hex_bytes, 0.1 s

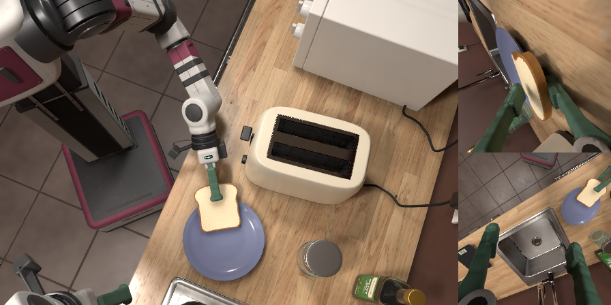R -211 682 -68, 0 100 0, 92 0 39, 100. L -31 1040 174, 17 53 -83, -10 85 52, 31. Camera 1982, 0 97 25, 100 0 0

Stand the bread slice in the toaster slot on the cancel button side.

800800800800800800000800800800800800800E7E
